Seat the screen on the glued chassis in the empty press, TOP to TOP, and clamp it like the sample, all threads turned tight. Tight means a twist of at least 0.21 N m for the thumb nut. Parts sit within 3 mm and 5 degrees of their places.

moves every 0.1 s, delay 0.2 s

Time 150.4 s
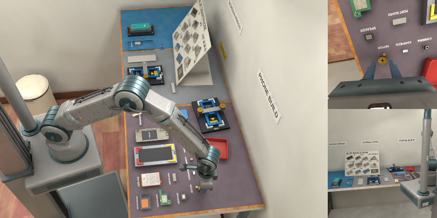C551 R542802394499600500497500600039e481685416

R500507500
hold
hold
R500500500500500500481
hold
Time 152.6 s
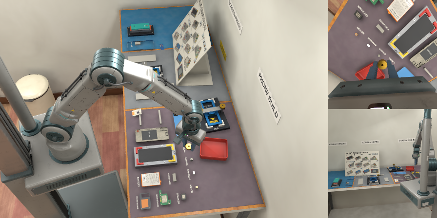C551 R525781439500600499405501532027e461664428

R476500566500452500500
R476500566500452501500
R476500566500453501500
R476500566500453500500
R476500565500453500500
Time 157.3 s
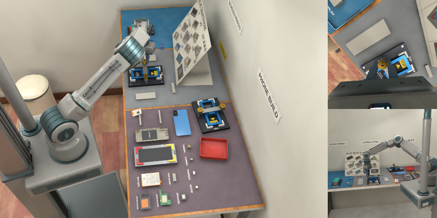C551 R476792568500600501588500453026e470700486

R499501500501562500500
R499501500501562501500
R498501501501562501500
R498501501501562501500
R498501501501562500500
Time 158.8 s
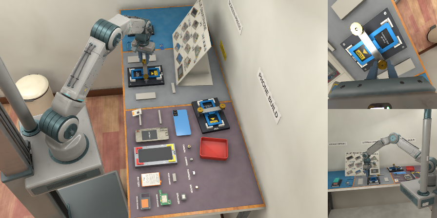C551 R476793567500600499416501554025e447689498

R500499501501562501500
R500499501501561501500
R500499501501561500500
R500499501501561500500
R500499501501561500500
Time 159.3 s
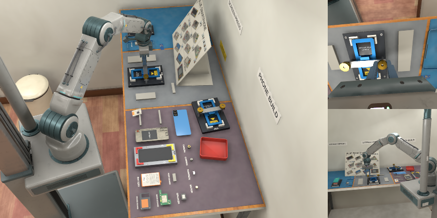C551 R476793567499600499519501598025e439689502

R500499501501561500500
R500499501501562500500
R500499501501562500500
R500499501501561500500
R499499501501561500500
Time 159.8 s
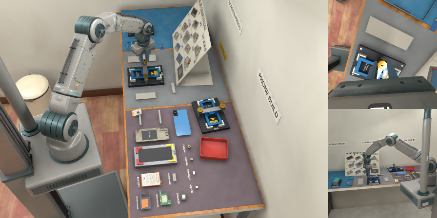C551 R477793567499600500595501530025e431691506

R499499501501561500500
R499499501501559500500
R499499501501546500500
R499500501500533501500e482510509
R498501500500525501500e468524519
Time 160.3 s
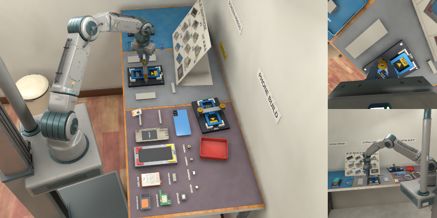C551 R477793567501600500583500444025e423693510

R498500501500519500500e463530521
R498499501500510500500
Re491508504
hold
hold
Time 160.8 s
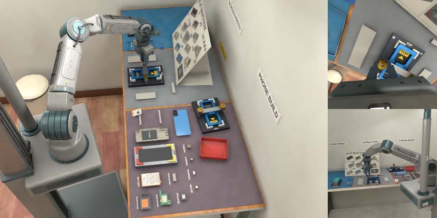C551 R477793567501600500564500423025e412702516

hold
R498499501501499500518
hold
hold
hold
R502501498499489500500
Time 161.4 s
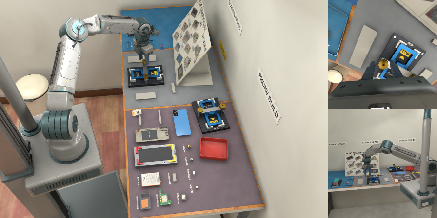C551 R476792568501600501565500424043e411702516

R502501498499466500500
R502500499500446500500
R502499499500438500500
R501499499501437499500e512489493
R500500499500436499500
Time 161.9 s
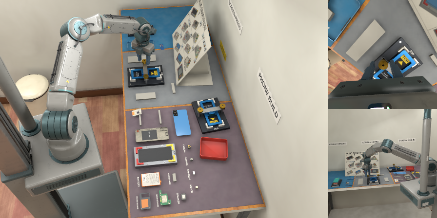C551 R477793567500600500597500477043e416699514

R499500500500436500500
R500499500500436500500
R500499500500437500500
R499499500500437499500
R499500500500436499500
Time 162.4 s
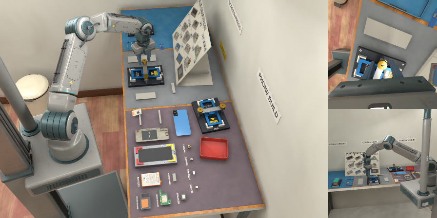C551 R477793567499600500571500570043e423694510

R499500500500436500500e513495494
R500500500500437500500
R500499501500437500500
R500500500500437499500
R500500499500436499500
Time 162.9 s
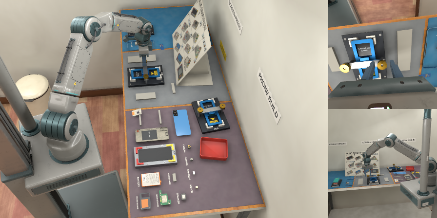C551 R476793568499600500469500595043e430691506

R500500499500436499500
R501499500500437500500
R500500500499437500500
R500500500499437499500
R500500500500437499500e513499492
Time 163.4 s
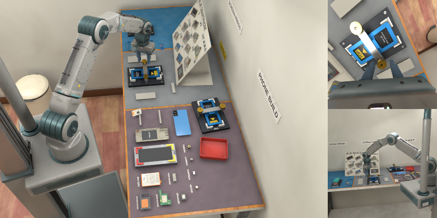C551 R476793568500600499401500513043e439689502

R500499499500437500500
R500500499500436500500
R500500500500436500500
R500500500500437499500
R500500500500437499500
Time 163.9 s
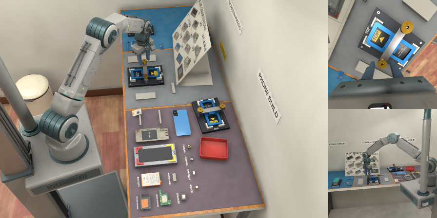C551 R476793568501600500445500417043e447689497

R500500500500437500500
R500501499499437500500e515504493
R500500500500447500500
R499500500500468500500
R500500500500488500476
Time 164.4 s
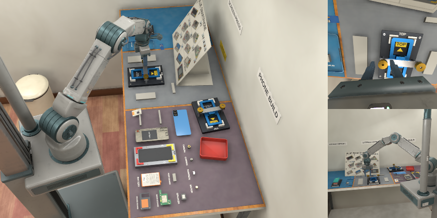C551 R476793568500600500549500413043e455691493

R500500500500497500500
hold
hold
R498499501500508500500
R498499501500524500490
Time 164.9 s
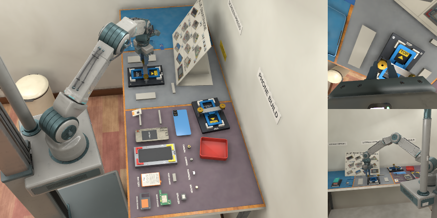C551 R476793568500600500565500424025e456691493

R499499501501541500500
R499499501501553500500
R499499501501560500500
R499499501501562500500
R499499501501563501500
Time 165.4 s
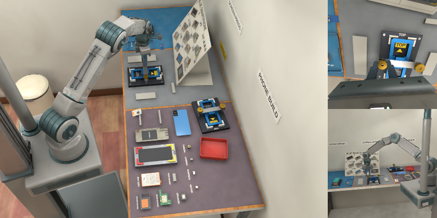C551 R476793568501600500511500401025e451690495

R499499501501563501500e481498510
R499499501501563500500
R499499501501563500500
R499499501501563500500
R499499501501563500500
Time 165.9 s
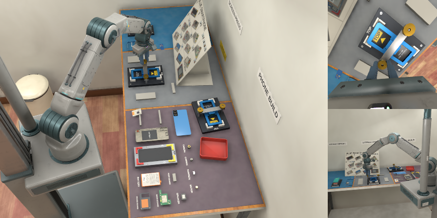C551 R476793567501600499417500444025e442689500

R499499501501563500500
R499499502501563500500
R499499501501563501500
R499499501501563501500
R500499501501563501500e483505509
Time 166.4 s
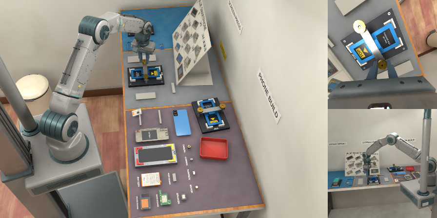C551 R476793567500600499418501557025e434690504

R500499501501562501500
R500500501501562500500
R500500501501562500500
R500500501501562500500
R500500501501562500500
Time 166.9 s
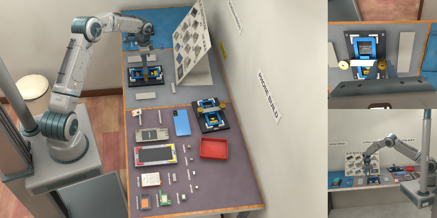C551 R477793567499600499513501599025e426693508

R500500500501562501500
R500500500501562501500e484509509
R500500500500562501500
R500500500500562500500
R500500500500563501500
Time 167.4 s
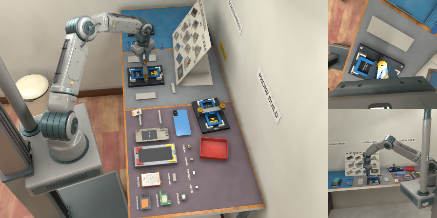C551 R477793567499600501594500534025e419697512

R500500500500563501500
R500500500500559501500
R500500500500552501500
R500500500500538501500
R500500500500520501500
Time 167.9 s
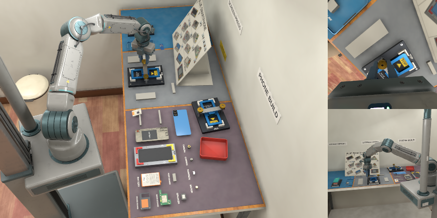C551 R477793567501600501577500436025e413701515

hold
hold
R500500500500500500518
hold
hold
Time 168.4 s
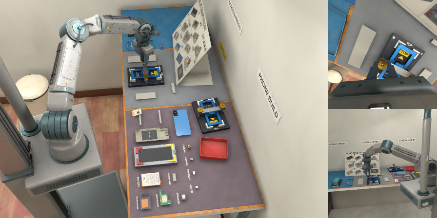C551 R477793567501600501565500424025e412702516

hold
R500500499500497501500e499502501
R500500500500477500500
R500500500500454500500
R500499500500440500500
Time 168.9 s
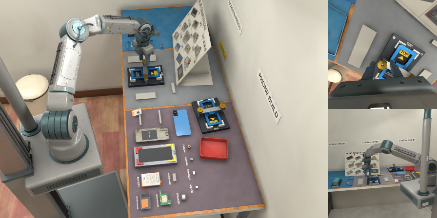C551 R477793567500600500573500431043e412702516

R500499499500437500500
R500499500501437499500
R500499500501437499500
R500500500500436499500e512492493
R500500500500436500500
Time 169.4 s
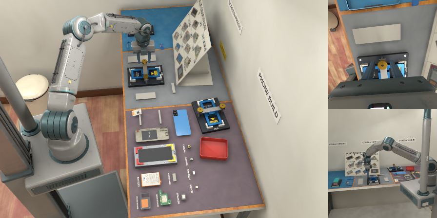C551 R477793567500600501595500532043e419696512

R500500500499437500500
R500499499500437500500
R500499500500436499500
R500500500500436499500
R500499500500437500500e513495493
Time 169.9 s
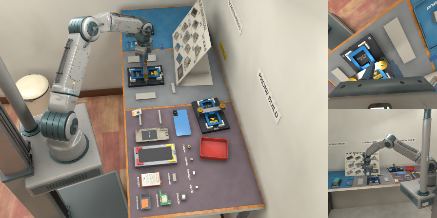C551 R476793567499600500512500599043e427692508

R499500500500437500500
R500500500500437500500
R500500500500436499500
R501499499500436499500
R500499499500437499500
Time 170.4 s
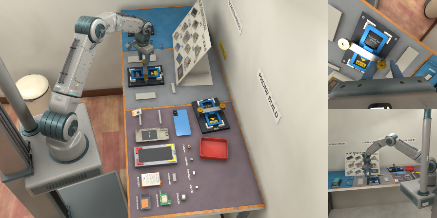C551 R476793568500600499416500555043e434690504

R500500500499437500500
R500500500499437500500
R500500500500437500500e514499492
R500500499500437499500
R500500500500436499500
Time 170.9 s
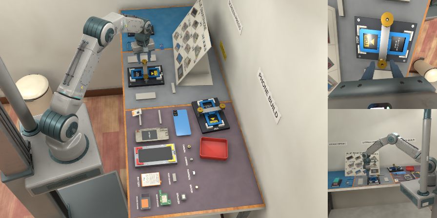C551 R476793568500600499414500449043e443689500

R500500500500436500500
R500500500500437500500
R500500499500437500500
R499500500500437499500
R500500500500439499500
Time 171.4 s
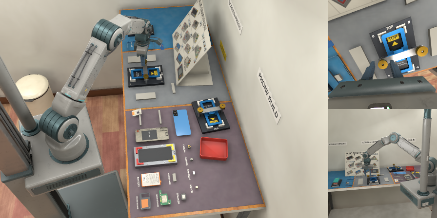C551 R476793568501600500519500402043e451690495

R500500500500457500500
R500500500500479500477
R500500500500494500500
hold
R498500501
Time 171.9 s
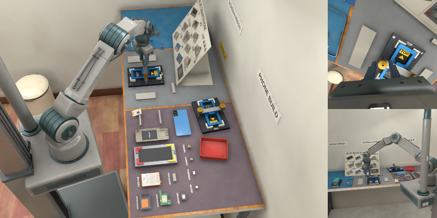C551 R476793568501600501565500424025e456691492

R498500501500502500500
R499500501500516500500
R499500501500533501490e488497506
R499500501500548501500
R499500501500557500500
R499500501501562500500
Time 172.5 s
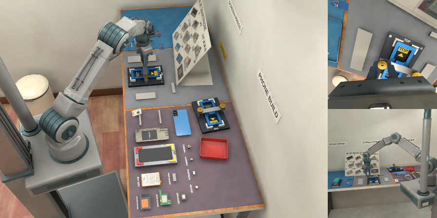C551 R476793568501600500540500408025e453690494

R499500501501563500500
R499500501501563500500
R499500501501563501500
R499500501501563501500
R499500501501563500500
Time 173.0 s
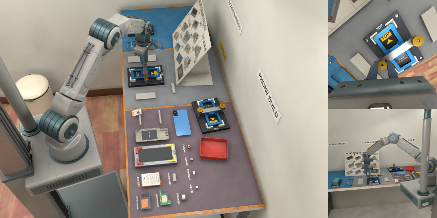C551 R476793567501600499431500428025e445689499

R499500501501563500500e481501511
R499500501501563500500
R499500501501562500500
R499500501501562501500
R499500501501563501500
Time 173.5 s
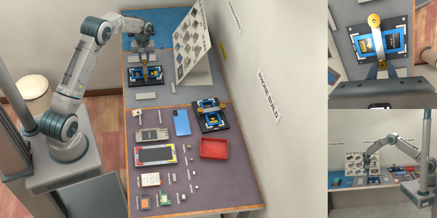C551 R476793567500600499402501517025e436690503

R499500501501563501500
R500500501501562501500
R500500501501562501500e483506510
R500500501501562501500
R500500501501562500500
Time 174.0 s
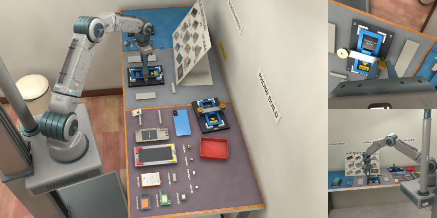C551 R476793567499600499470501595025e429692507

R500500501500562500500
R500500501500562501500
R500500500501562501500
R500500500500562500500
R500500500500562500500e484511509
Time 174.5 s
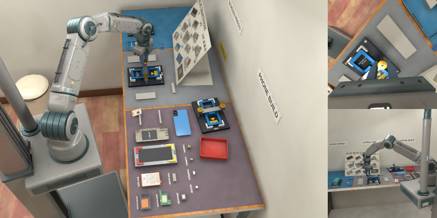C551 R477793567499600500571501570025e421695511

R500500500500562501500
R500501500500562501500
R500501500500561501500
R500501500500556501500
R500501500500547501500
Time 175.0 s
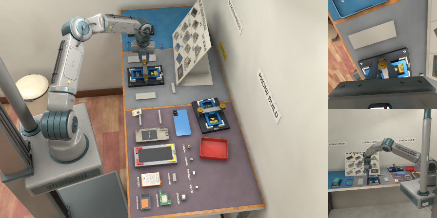C551 R477793567500600501592500460025e414700515

R500501500500529501500
R500501500500512500500
hold
hold
R500501500501500500518
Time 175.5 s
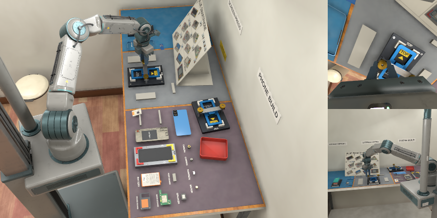C551 R477793567501600500565500424025e412703516

Re498502501
R500500500500500500500
hold
R501499500500497500500
R501500499500478500500
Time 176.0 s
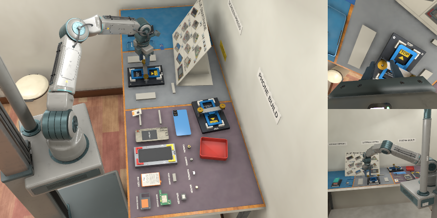C551 R477793567501600501565500424043e412703516

R500500499500454500500
R500499500500440500500
R500499500500437499500
R500499500500436499500e511489493
R499500500500436500500
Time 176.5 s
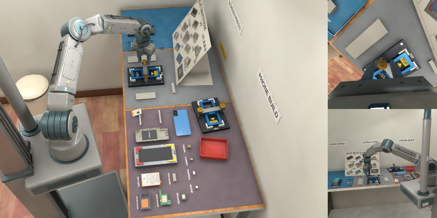C551 R477793567500600501597500477043e416699514

R500500500500437500500
R500500500500437500500
R500499500500437500500
R500499499500436500500e513493493
R500499500501436499500
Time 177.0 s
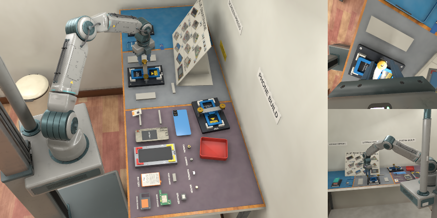C551 R476793567499600500554501584043e424694510

R499500500500436499500
R499500500500437500500
R500500500500437500500
R501499499500437500500
R500499499500437499500
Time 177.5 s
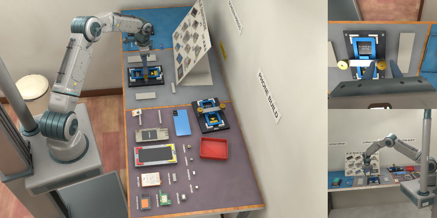C551 R476793568499600500458500591043e431691506

R501499500500437499500
R500500500500436499500
R500500500499436499500e513499493
R500500500499437500500
R500500500500437500500
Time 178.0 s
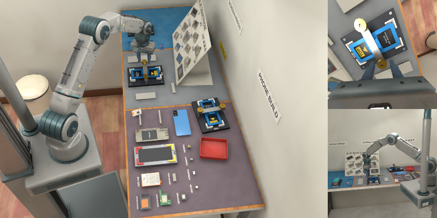C551 R476793568501600499400501491043e439689502

R500500499500437500500
R500500499500437499500
R500500500500437499500
R500501500500436500500e515502492
R500501500499436500500
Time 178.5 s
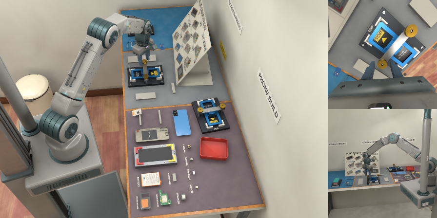C551 R476793568501600500464500407043e448689497

R499500500500437500500
R500500500500439500500
R501499499500457500500
R500500500500479500477
hold
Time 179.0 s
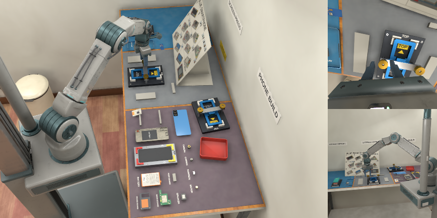C551 R476793568500600500557500418043e456691493

hold
R498500501500500500500
hold
hold
R499500501501517500490
R499500501501535500500
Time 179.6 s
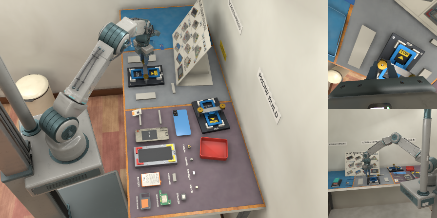C551 R476793568500600500565500424026e456691493

R499500501501551500500
R499500501501558500500
R499500501501562501500
R499500501501563501500
R499500501501563500500e480498511
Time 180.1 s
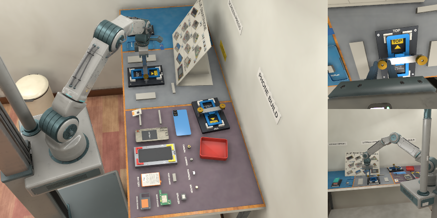C551 R476793567501600500488500401025e450690496

R499500501501563500500
R499500501501563500500
R499500501501563500500
R499500501501563500500
R499500501501563500500
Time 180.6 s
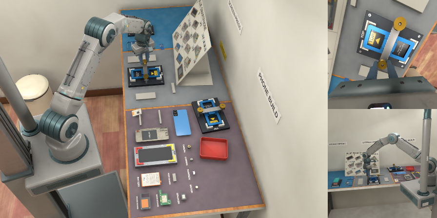C551 R476793567501600499403500475025e441689501

R499500501501563501500
R499500501501563501500e482504511
R499500501501563501500
R500500501501563501500
R500500501501563501500
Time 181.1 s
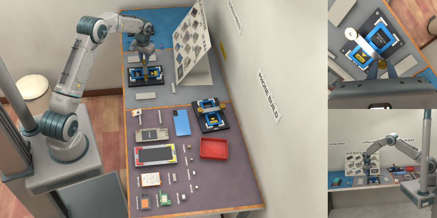C551 R476793567500600499426501568025e432690505

R500500501501562501500
R500500501501562500500
R500500501500562500500
R500500501500562501500
R500500501501562501500e484508509
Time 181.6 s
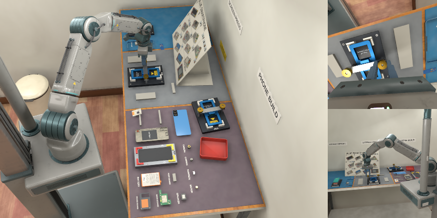C551 R477793567499600499526501596025e426693509

R500500500501562500500
R500500500500562500500
R500501500500562500500
R500501500500562501500
R500501500500562501500
